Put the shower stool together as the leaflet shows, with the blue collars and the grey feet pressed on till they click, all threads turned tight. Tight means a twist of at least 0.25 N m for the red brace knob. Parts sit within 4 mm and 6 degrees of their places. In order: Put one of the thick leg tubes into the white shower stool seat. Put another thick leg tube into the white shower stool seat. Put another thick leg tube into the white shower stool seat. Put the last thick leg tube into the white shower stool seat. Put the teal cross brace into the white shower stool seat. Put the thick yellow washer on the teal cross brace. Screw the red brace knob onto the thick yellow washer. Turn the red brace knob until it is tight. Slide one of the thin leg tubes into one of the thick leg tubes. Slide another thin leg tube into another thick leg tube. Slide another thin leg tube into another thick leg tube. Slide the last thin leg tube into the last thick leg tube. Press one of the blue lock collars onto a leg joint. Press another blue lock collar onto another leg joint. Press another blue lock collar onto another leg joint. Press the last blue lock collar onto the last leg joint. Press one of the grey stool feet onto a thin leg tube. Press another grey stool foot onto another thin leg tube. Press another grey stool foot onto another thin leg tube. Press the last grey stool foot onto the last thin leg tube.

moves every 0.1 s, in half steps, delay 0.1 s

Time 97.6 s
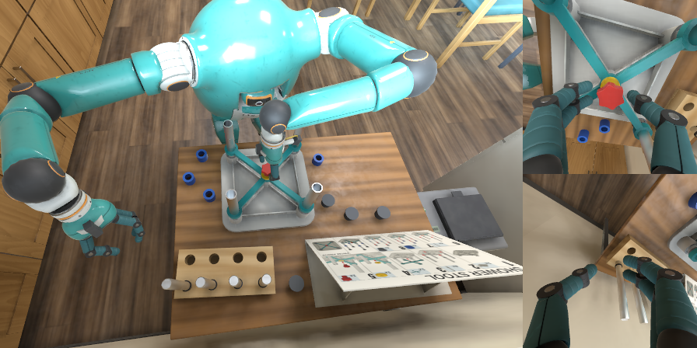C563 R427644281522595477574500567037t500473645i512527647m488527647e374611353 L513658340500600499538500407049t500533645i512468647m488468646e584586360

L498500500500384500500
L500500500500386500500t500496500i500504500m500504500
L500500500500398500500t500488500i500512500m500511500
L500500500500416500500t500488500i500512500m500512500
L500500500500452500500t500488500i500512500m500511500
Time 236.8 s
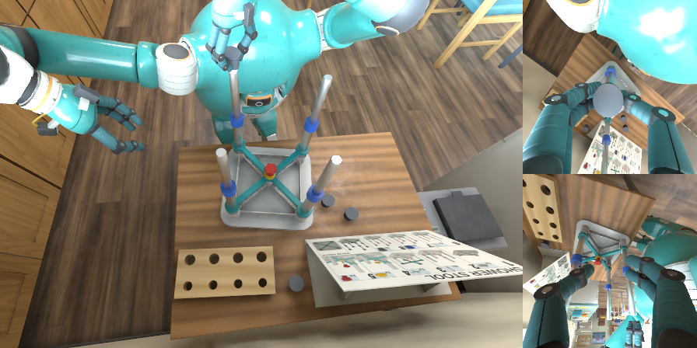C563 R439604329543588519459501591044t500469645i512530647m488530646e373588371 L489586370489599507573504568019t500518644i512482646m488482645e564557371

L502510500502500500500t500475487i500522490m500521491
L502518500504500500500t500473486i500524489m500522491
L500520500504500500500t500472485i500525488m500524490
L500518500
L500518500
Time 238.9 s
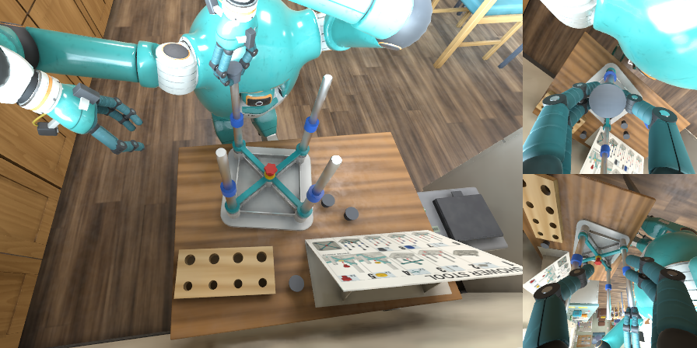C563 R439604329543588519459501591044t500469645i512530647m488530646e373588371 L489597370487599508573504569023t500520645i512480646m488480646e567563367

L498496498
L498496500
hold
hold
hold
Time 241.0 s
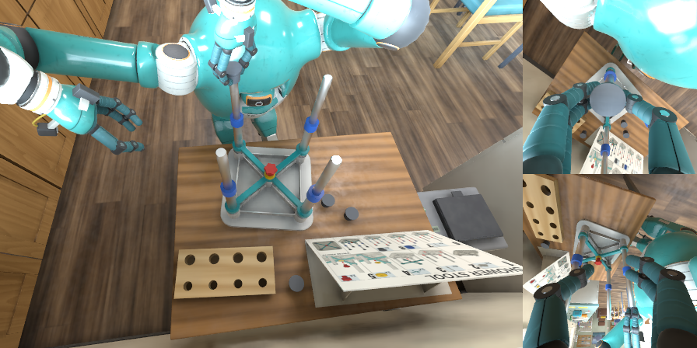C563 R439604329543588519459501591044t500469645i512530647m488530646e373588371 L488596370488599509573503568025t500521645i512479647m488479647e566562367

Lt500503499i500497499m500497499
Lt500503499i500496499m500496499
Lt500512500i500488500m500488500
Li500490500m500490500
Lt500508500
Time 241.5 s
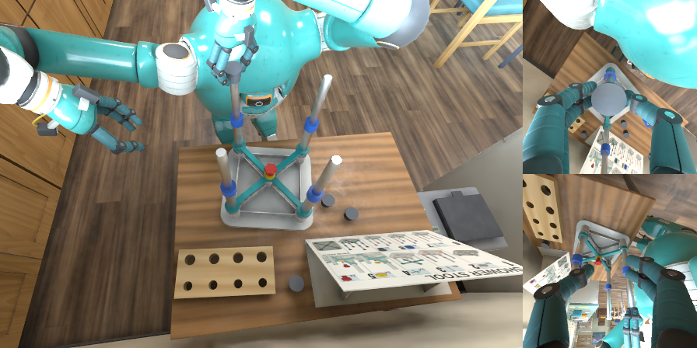C563 R439604329543588519459501591044t500469645i512530647m488530646e373588371 L488595370488599509573503568041t500529645i512471647m488471646e566562367

L502498500t500503500
L502488500t500502500i500498500m500498500
L500474500i500499500
L500462500
L504458498
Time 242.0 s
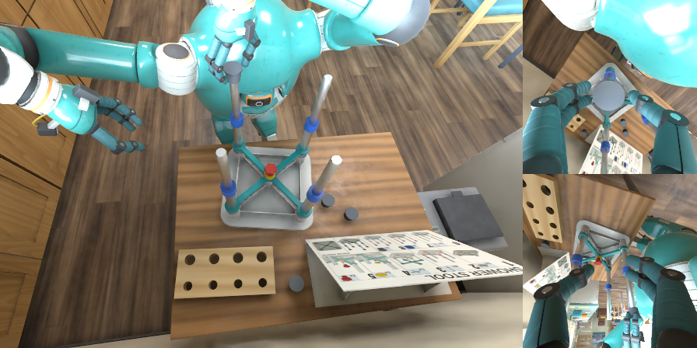C563 R439604329543588519459501591044t500469645i512530647m488530646e373588371 L489591370488599509573503569053t500535645i512466647m488466646e566561368

L529466484
L561482471500498500500
L588498457e574518504
L604508451500496500500e584526506
L609516448500494498500e585532508
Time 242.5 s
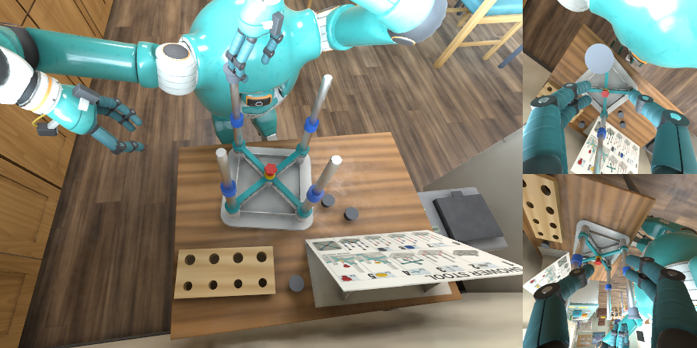C563 R439604329543588519459501591044t500469645i512530647m488530646e373588371 L503586363487599509572503569053t500536645i512466647m488466646e574561370

L607522448500492498500e583538510
L608528450502488498500e579540514
L606534450502486498500e578528528
L602546453500480498500e576522538
L594556455500472498500e570528536
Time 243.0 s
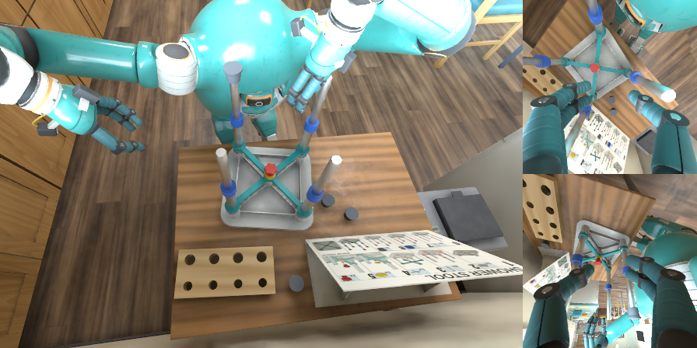C563 R439604329543588519459501591044t500469645i512530647m488530646e373588371 L532593349487599508564502577053t500536645i512466647m488466646e596571374

L580576460500466498500
L564592465500464498500
L552604469500466498500
L543610472500472500500e543550520
L535612472500476500500
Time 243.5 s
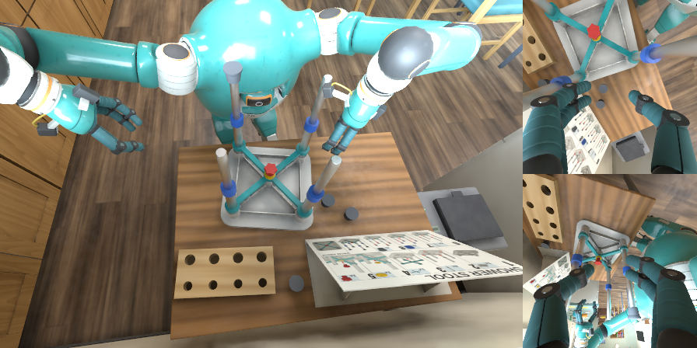C563 R439604329543588519459501591044t500469645i512530647m488530646e373588371 L551617339486599505538501593053t500536645i512466647m488466646e612582381

L533612472500480500500
L533612472500484500500
L533614472498486500500
L531614472498488500500
L529612472500488500500
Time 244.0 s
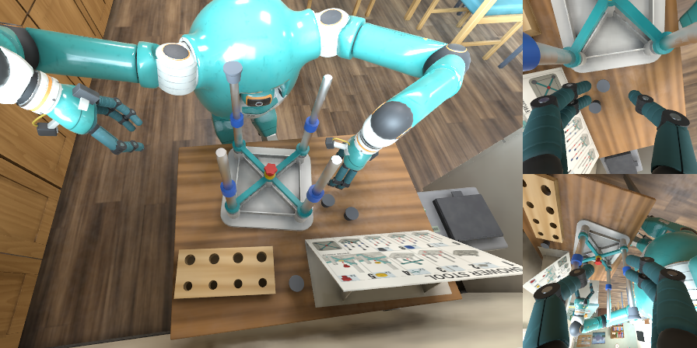C563 R439604329543588519459501591044t500469645i512530647m488530646e373588371 L560648331485599502522501598053t500536645i512466647m488466646e620597383

L523602477500490498500
L517588481500492498500
L513568487498494500500
L510552491498494500500
L506536496
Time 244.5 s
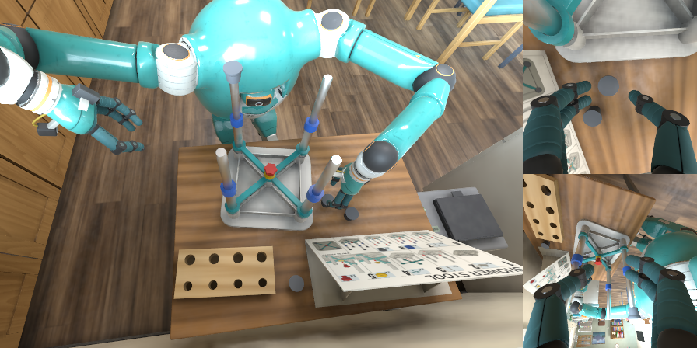C563 R439604329543588519459501591044t500469645i512530647m488530646e373588371 L565671326486599501514501599053t500536645i512466647m488466646e621610383

L502524498500496500500
L500514500
L500506500
L500502500
hold
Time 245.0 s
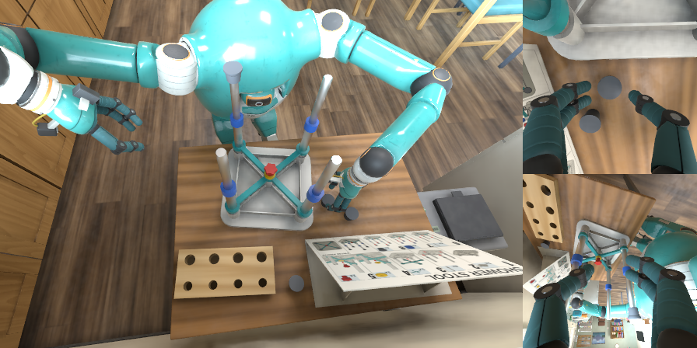C563 R439604329543588519459501591044t500469645i512530647m488530646e373588371 L566676325486599501512501599053t500536645i512466647m488466646e621613383

hold
hold
L500518500
L500538500
L500548500
L500546500t500496500i500504500m500504500
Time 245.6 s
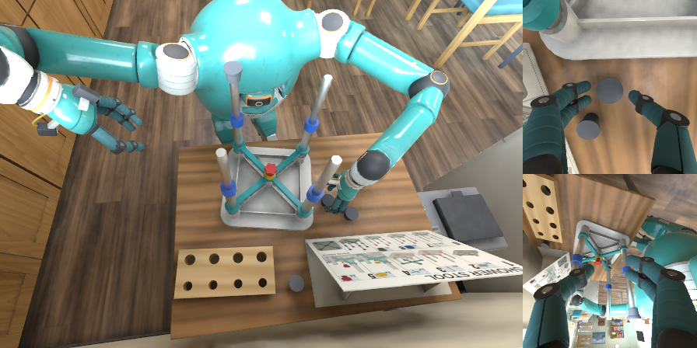C563 R439604329543588519459501591044t500469645i512530647m488530646e373588371 L566682325486599501512501599053t500536645i512466647m488466646e621616383

L500538500t500488500i500512500m500512500
L498528502i500512500e498506498
L500514500t500488500i500512500m500512500
L500504500t500488500i500512500m500511500
Lt500497500i500501500m500502500
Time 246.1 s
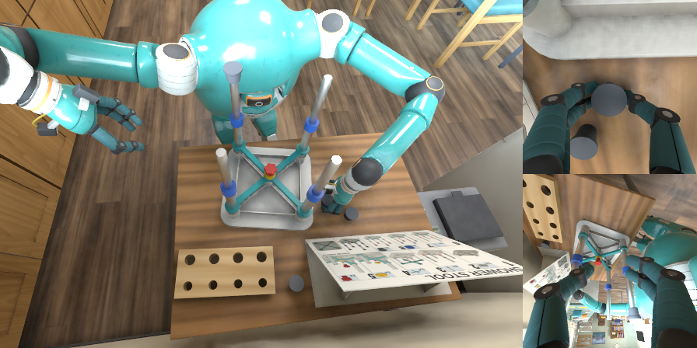C563 R439604329543588519459501591044t500469645i512530647m488530646e373588371 L566689325486599501512501599031t500524645i512477647m488476646e620619382

Lt500490496i500507497m500506497
Lt500481491i500515494m500514494
Lt500474487i500521491m500520492
hold
Lt500476489i500521492m500521493
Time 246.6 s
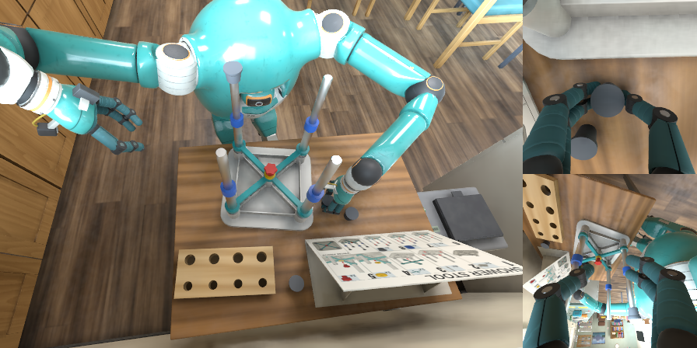C563 R439604329543588519459501591044t500469645i512530647m488530646e373588371 L566689325486599501512501599023t500519644i512480646m488479646e620619382

hold
hold
hold
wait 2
L500488498
L500472498
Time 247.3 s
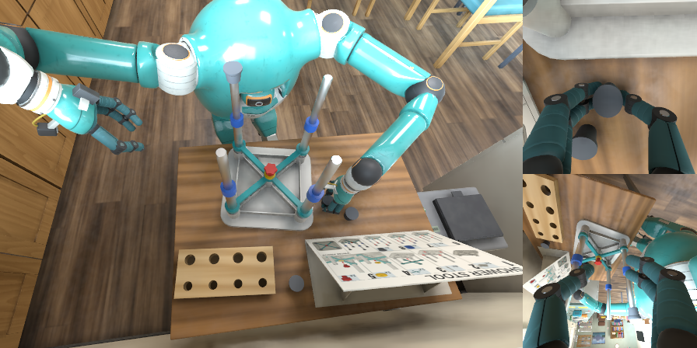C563 R439604329543588519459501591044t500469645i512530647m488530646e373588371 L566689325486599501512501599019t500518644i512482646m488481646e620619382

L500452498
L500434500
L500410502500500498500
L500392506500498498500
L501382510500496500500
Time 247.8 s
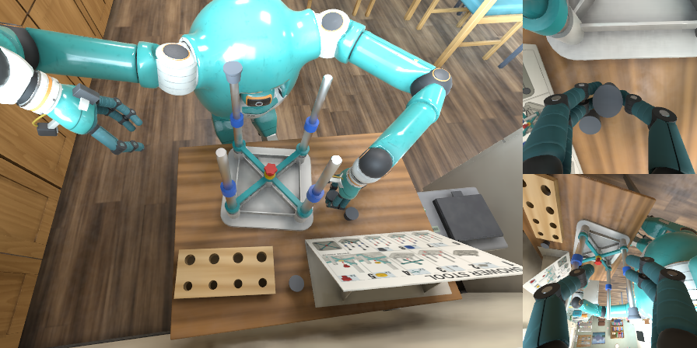C563 R439604329543588519459501591044t500469645i512530647m488530646e373588371 L566674325486599501512501599019t500518644i512482646m488482646e621612383

Re500500500 L501382514500494500500e503438512
L499382516500492500500
L499382520502492500500
L495384524502490500500
L493384526500488500500
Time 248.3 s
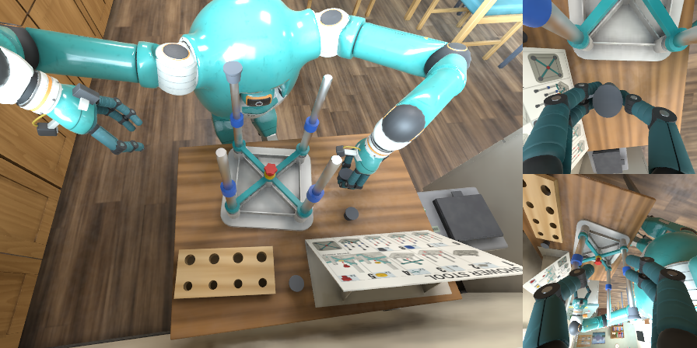C563 R439604329543588519459501591044t500469645i512530647m488530646e373588371 L566642329486599499506501600019t500518644i512482646m488482646e622597386

L487384529500484500500e491442513
L482386531500480498500e485436511
L474388533500478498500e478438505
L468390536500476500500e474440503
L460396540500472500500e470440504
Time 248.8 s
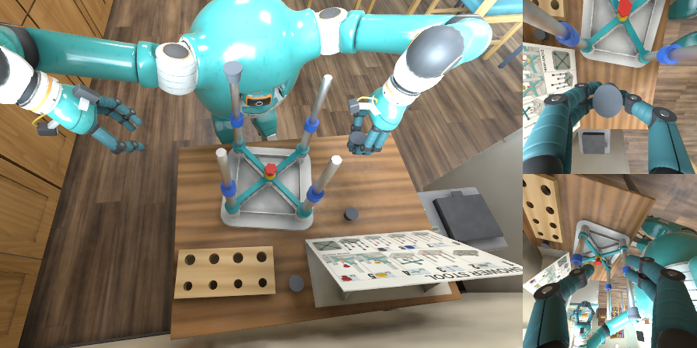C563 R439604329543588519459501591044t500469645i512530647m488530646e373587371 L561611338487599497490502599019t500518644i512482646m488482646e618581389

L454402546500470498500e466438506
L451412561500468498500e471440516
L452426573500470500500e475444523
L460448576500474500500
L470468572500476498500
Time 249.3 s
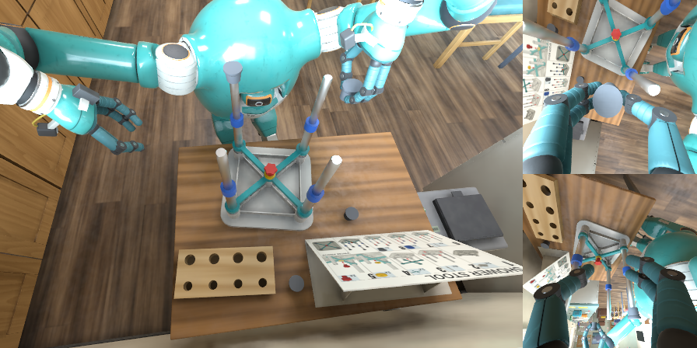C563 R439604329543588519459501591044t500469645i512530647m488530646e373588371 L549586353489599493463503593019t500518644i512482646m488482646e611565392

L477492559500478498500t500479491m500519492
L482510545500482500500
L489520529500488502500
L495520512500492502500
L500514502
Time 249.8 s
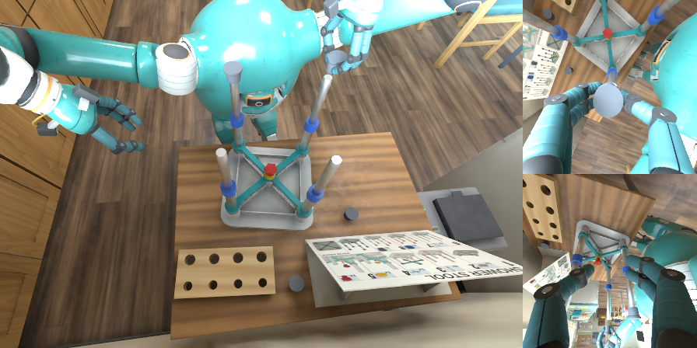C563 R439604329543588519459501591044t500469645i512530647m488530646e373588371 L543584367491599490447504585019t500518644i512482645m488482645e610560398

L500506500
L500502500
hold
hold
L500508500t500475488i500520492m500521491
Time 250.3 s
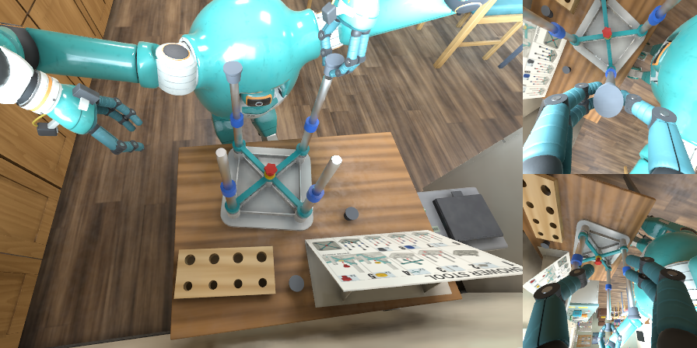C563 R439604329543588519459501591044t500469645i512530647m488530646e373588371 L543586367491599490446503584019t500518644i512483645m488482645e611561398

L498516502t500473487i500522491m500523490e504500506
L498520502502500502500t500472486i500524490m500524489
L500518500
L500520498500500500500
L500518500
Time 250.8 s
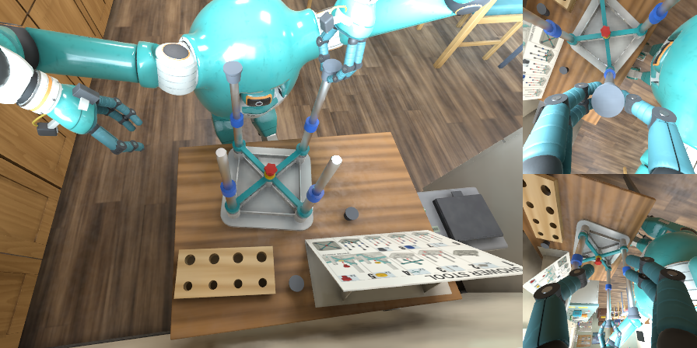C563 R439604329543588519459501591044t500469645i512530647m488530646e373588371 L543591367490599491446502584019t500518644i512482646m488482645e612562398

hold
hold
hold
hold
L500510502
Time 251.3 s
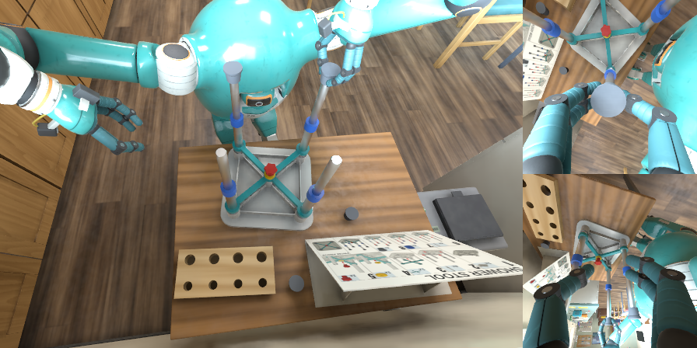C563 R439604329543588519459501591044t500469645i512530647m488530646e373588371 L543592367490599491446503584022t500519645i512481646m488480646e613563398

L500520502
L500522500
L500520500500500502500
L500520500
L500524500
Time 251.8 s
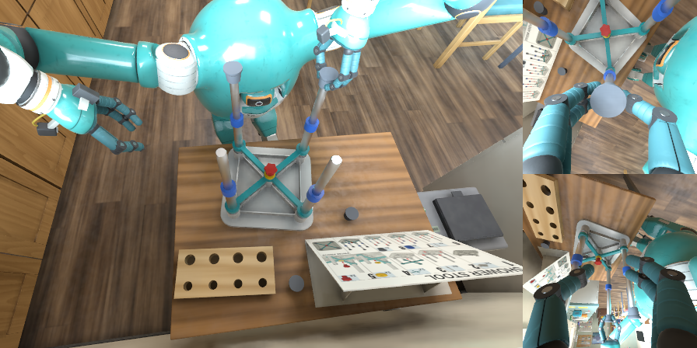C563 R439604329543588519459501591044t500469645i512530647m488530646e373588371 L543596368489599490446502584023t500520645i512481646m488480646e614564398

L500524500t500469483m500525490
hold
L502522498
hold
L502520500
L500508500
L500496498
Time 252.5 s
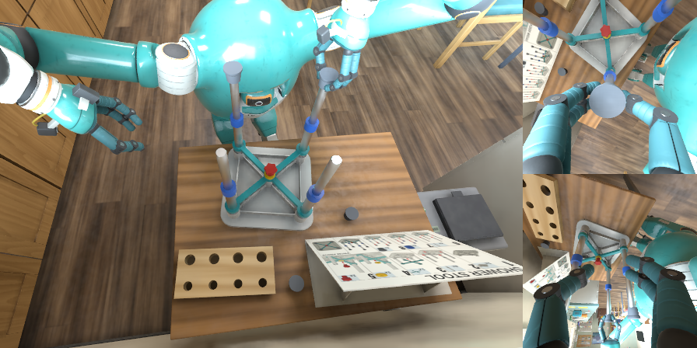C563 R439604329543588519459501591044t500469645i512530647m488530646e373588371 L543596368489599490446503584023t500520644i512480646m488479646e615565399

L500494498
L500496500
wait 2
L500496500t500476489i500520492m500520493
Lt500491497i500507498m500507498
Lt500501500i500499500m500499500
Lt500502500i500498500m500498500
L500496500t500503500i500497500m500497500
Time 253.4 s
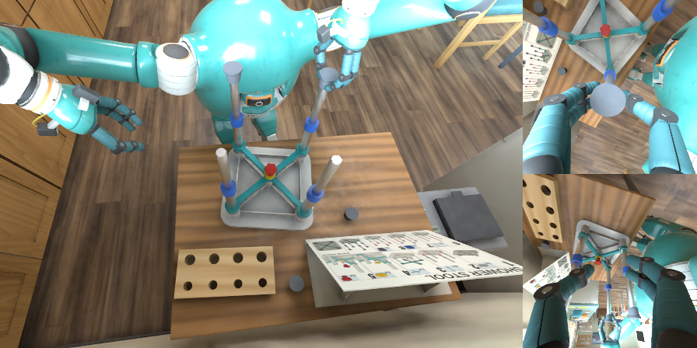C563 R439604329543588519459501591044t500469645i512530647m488530646e373588371 L543596368490599491446502584027t500522645i512478647m488478646e614564398

Lt500503500i500496500m500496500
Lt500512500i500488500m500489500
Lt500510500i500490500m500491500
hold
L500500500t500503500e498494506
